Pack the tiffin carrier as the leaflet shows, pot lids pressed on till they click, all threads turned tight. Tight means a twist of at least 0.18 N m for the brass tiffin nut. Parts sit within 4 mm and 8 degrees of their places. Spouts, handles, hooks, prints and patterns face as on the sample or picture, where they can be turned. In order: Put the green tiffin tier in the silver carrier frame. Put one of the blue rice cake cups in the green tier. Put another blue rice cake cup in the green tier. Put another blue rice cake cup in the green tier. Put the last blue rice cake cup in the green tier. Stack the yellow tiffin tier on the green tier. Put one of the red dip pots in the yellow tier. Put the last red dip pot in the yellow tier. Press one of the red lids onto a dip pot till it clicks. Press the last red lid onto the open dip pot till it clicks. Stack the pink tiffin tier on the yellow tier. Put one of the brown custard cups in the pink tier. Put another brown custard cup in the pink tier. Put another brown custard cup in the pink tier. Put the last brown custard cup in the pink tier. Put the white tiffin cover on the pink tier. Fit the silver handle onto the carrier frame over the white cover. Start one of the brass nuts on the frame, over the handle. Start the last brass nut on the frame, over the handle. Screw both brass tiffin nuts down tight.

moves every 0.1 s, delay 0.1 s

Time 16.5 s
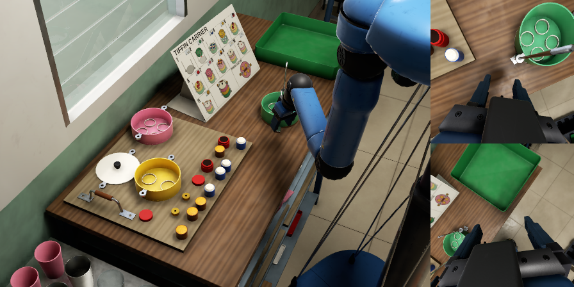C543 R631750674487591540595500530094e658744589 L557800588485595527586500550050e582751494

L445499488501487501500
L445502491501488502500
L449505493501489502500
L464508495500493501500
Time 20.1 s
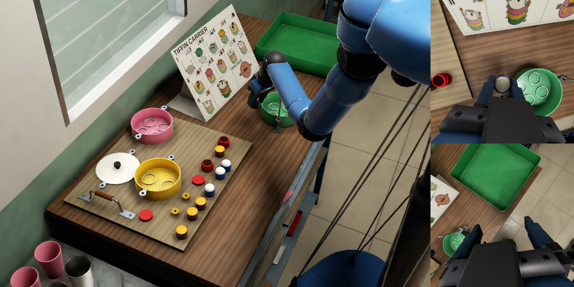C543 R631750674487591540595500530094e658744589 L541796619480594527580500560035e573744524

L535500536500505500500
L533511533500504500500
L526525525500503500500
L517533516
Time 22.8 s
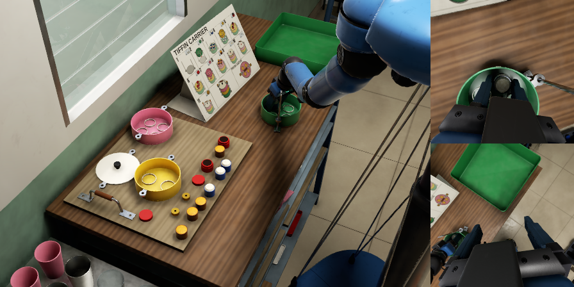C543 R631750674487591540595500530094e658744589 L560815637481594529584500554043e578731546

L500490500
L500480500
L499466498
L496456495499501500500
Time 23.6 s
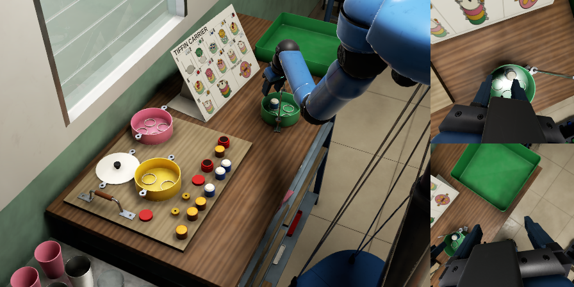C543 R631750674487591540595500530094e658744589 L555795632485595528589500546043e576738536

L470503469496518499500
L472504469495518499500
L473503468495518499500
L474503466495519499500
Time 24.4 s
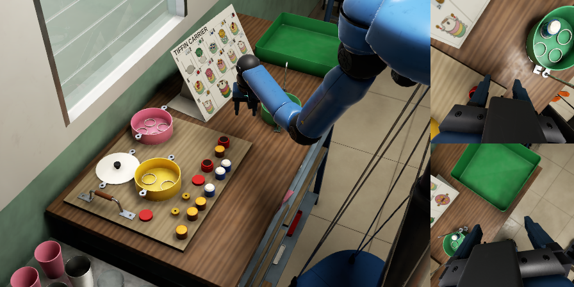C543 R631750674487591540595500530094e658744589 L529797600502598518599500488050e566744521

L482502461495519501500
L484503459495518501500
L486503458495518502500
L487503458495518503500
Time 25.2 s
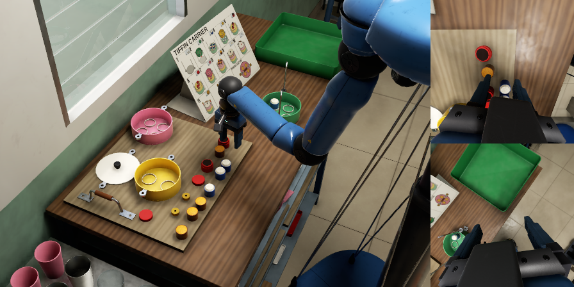C543 R631750674487591540595500530094e658744589 L515800564502600503577500436050e568749506

L492511473497509502500
L496513486499503501500
L499509495
L499504499
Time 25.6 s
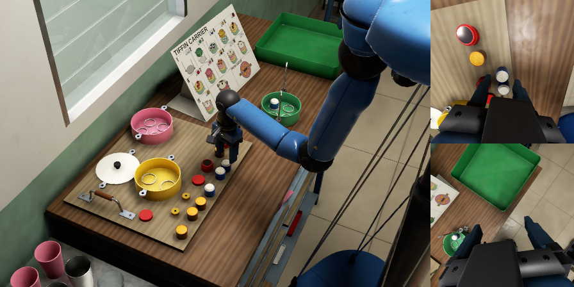C543 R631750674487591540595500530094e658744589 L512804553500600500569500427050e571750500

hold
L500500500
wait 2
L500505500
L500511500
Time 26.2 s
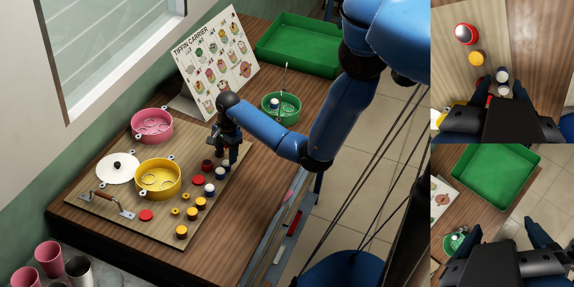C543 R631750674487591540595500530094e658744589 L511805553500600500569500427050e571750500

L500517500
L500521500
L500518500
L500512500500500500482
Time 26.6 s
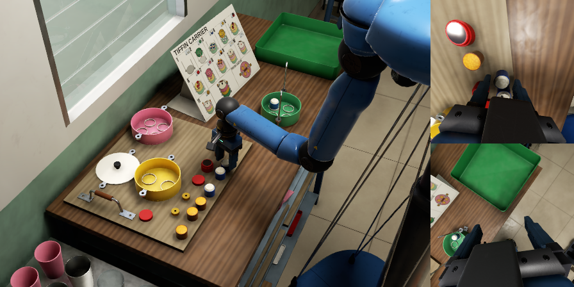C543 R631750674487591540595500530094e658744589 L511812553500600500569500427050e571750500

L500506500
L500502500
hold
hold
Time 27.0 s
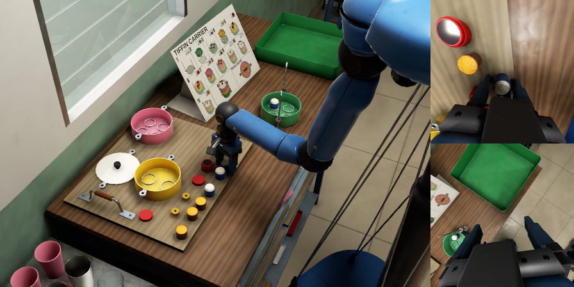C543 R631750674487591540595500530094e658744589 L511816553500600500569500427050e571750500

hold
hold
L500500500500500500496
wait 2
L500492500
L500483501
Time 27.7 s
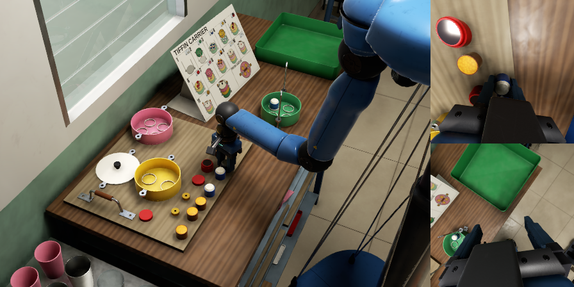C543 R631750674487591540595500530094e658744589 L511816553500600500569500427035e571750500

L503471506
L506464514
L511471528500501500500
L515484540500503499500
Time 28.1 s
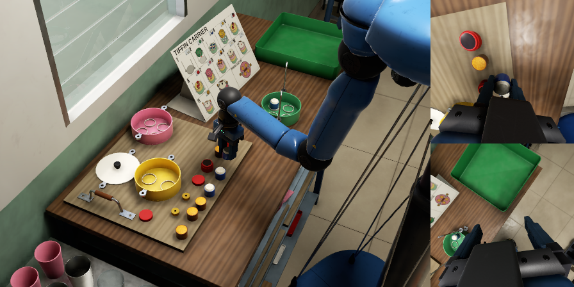C543 R631750674487591540595500530094e658744589 L513802558499600500569500427035e570750501

L518492547500504499500
L519495549500504500500
L518497548500503500500
L519497547501503500500
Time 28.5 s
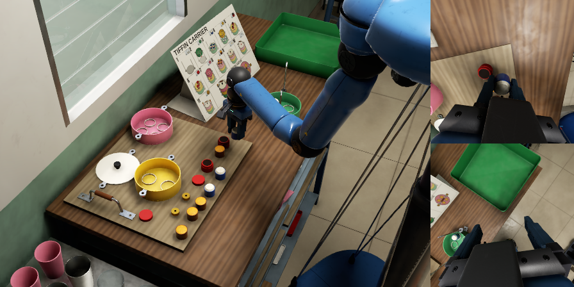C543 R630750674487591540595500530094e658744589 L522799579500600499565500424035e567747512

L520496547501503500500
L521496546501504500500
L523496545501504500500
L525497545500503500500
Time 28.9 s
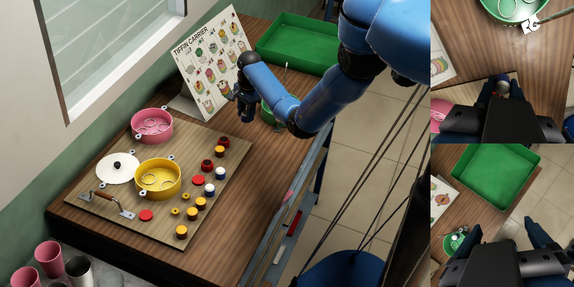C543 R631750674487591540595500530094e658744589 L530798597500600500561500421035e565742525

L529497542500503500500
L533498538501504500500
L538502531501504499500
L540507524500503499500
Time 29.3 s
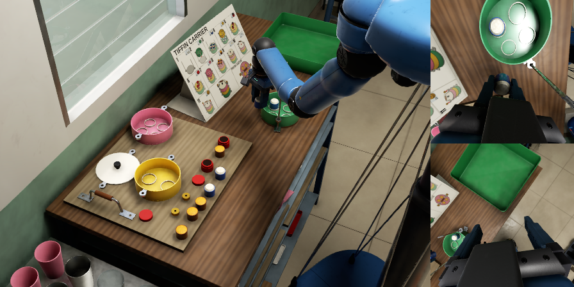C543 R630750674487591540595500530094e658744589 L545797617500600500556500417035e567735539

L532521516
L519533509501501500500
L508528503
L501516501
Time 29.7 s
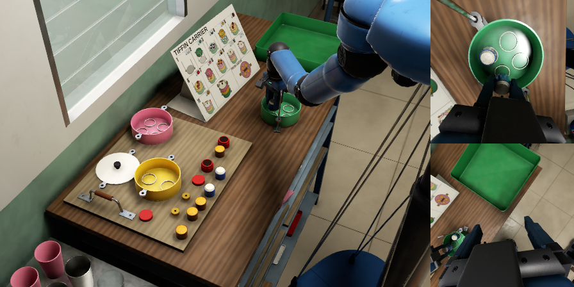C543 R631750674487591540595500530094e658744589 L558807623500600500554500416035e572730547

L499508500
L499505499
L500503499
L500501500
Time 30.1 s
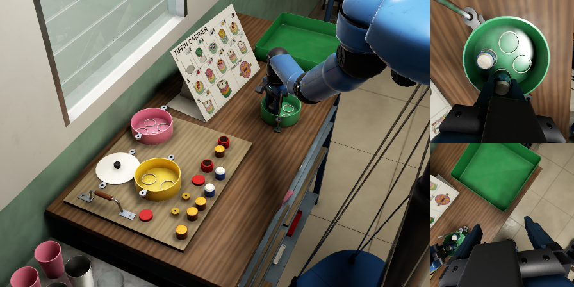C543 R630750674487591540595500530094e658744589 L557811623500600500554500416035e572729548

hold
L500501500
hold
hold
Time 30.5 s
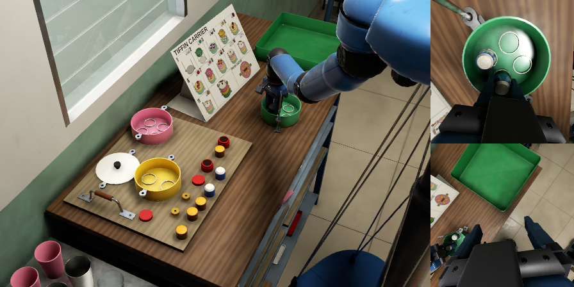C543 R631750674487591540595500530094e658744589 L557812623500600500554500416035e572728549

hold
L500502500
L500505500
L500506500
L500507500
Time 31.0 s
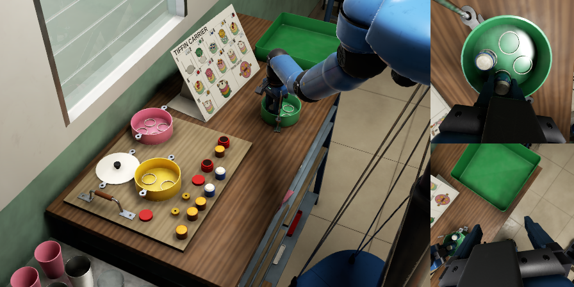C543 R631750674487591540595500530094e658744589 L557813623500600500554500416035e572728549

L500507500
L500506500500500500510
L500503500500500500508
hold
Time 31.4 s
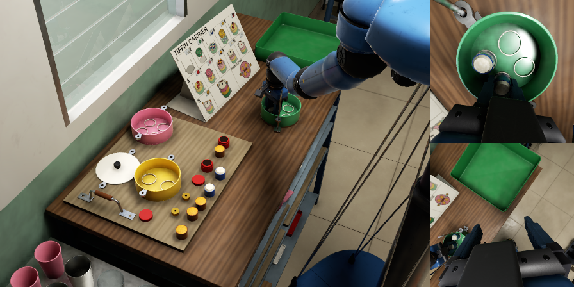C543 R631750674487591540595500530094e658744589 L557816623500600500554500416035e571726551

L500500500
hold
hold
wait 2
L500491500
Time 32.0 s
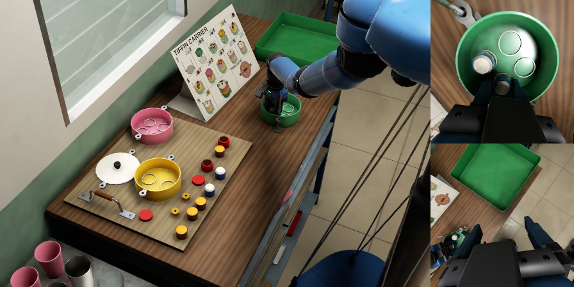C543 R631750674487591540595500530094e658744589 L557816623500600500554500416043e571726551

L499481500
L494472498
L487467496500499500500
L475474494500493499500
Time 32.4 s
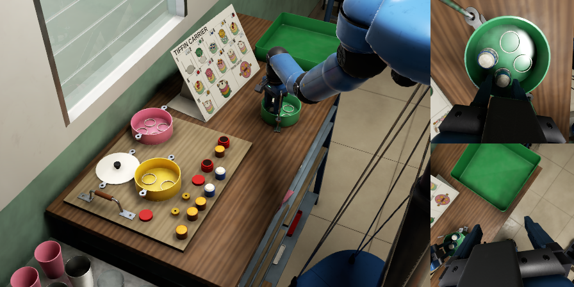C543 R631750674487591540595500530094e658744589 L556808623500600500554500416043e571729547

L463484492501487498507
L456491489501484498500
L453495484501482498500
L457495475502481499500
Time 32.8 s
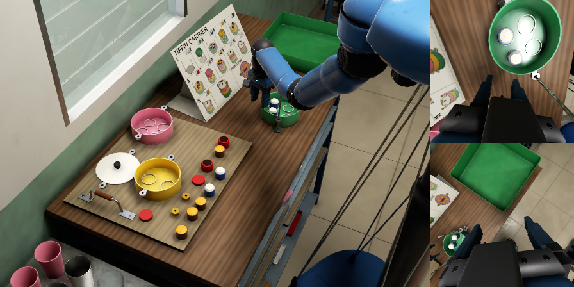C543 R631750674487591540595500530094e658744589 L541800620502600502567500426045e565731544

L464495466502481499500
L471495459502481499500
L476494455502481499500
L481495453502482499500
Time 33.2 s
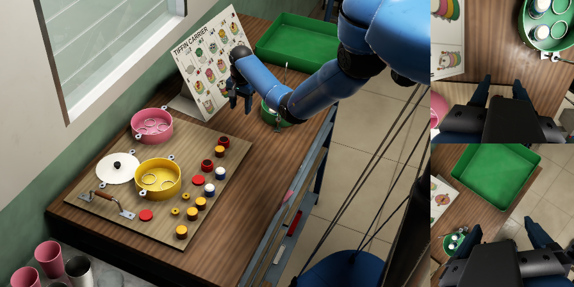C543 R630750674487591540595500530094e658744589 L524798606503600506586500449050e560737532

L484496452502482499500
L486496452502482499500
L487495451502481499500
L488495451502481500500
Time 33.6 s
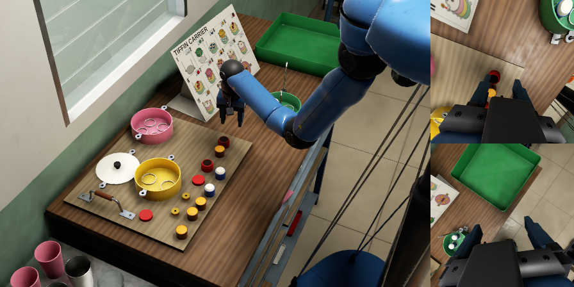C543 R631750674487591540595500530094e658744589 L516795585503599511597500475050e563745516

L489495451502482500500
L490495450502482500500
L489496451502482500500
L489499455502484500500
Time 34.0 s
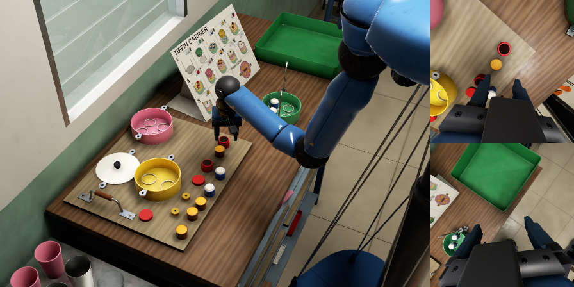C543 R631750674487591540595500530094e658744589 L511793566500599515600500500050e569750501

L491503461501486501500
L494508474500492501500
L496512486
L499509494
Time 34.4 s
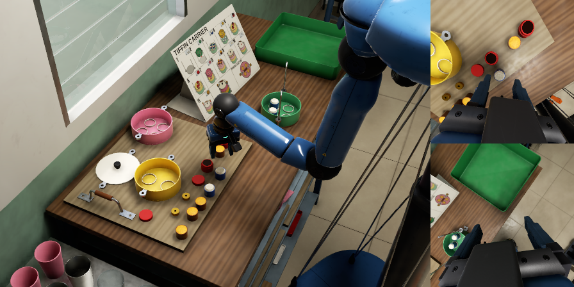C543 R631750674487591540595500530094e658744589 L507794546496598517597500524050e575751494

hold
hold
hold
L500500500
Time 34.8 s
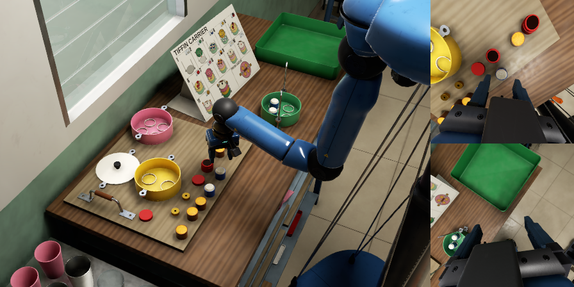C543 R631750674487591540595500530094e658744589 L506796545496598517597500524050e576751493

R500505500e500505500 L500505500e499505501
R500513500e500513500 L499513500e499513501
R500518500e500518500 L500517501e499518500
R500517500e500518501 L500516501e499518500
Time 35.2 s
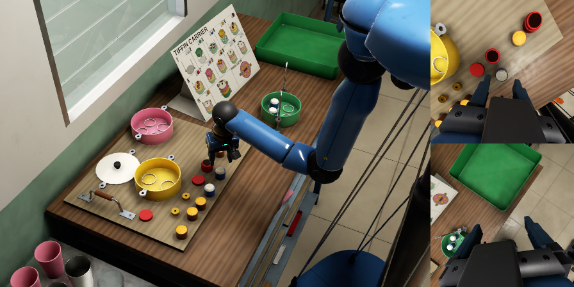C543 R631753674487591540595500530094e658747589 L506799545496599517597500524050e576754493

R500511500e500512501 L500512500e500513500
hold
hold
hold
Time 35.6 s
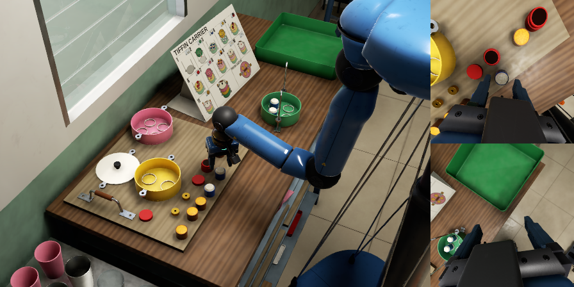C543 R630758674487591540595500530094e658752589 L506804545496599517597500524050e576759493

hold
L500500500
L500502500
L500507500
L500513500
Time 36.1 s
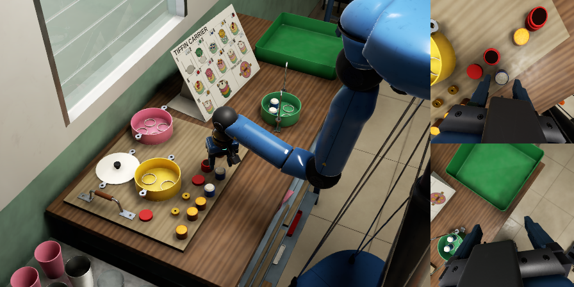C543 R631758674487591540595500530094e658752589 L506805545496598517597500524050e576759493

L500518500
L500520500
L500516500
L500510500500500500482
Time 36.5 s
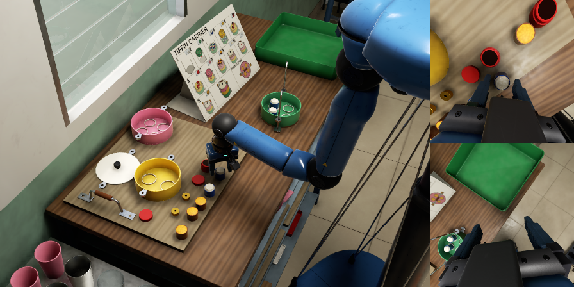C543 R631758674487591540595500530094e658752589 L506812545496599517597500524050e576759493

L500505500
L500502500
hold
hold
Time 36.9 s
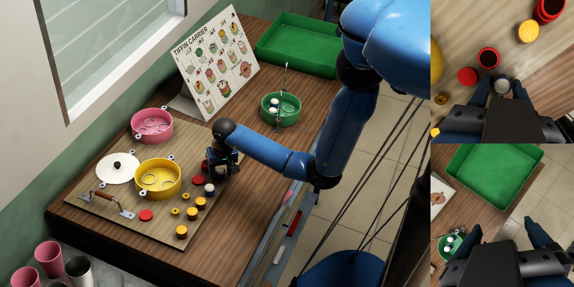C543 R631758674487591540595500530094e658752589 L506815545496599517597500524048e577759493

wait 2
L500499500500500500497
L500499500500500500497
L500500500500500500497
L500500500500500500497
L500499500500500500497
L500493500500500500497
L501485501500500500497
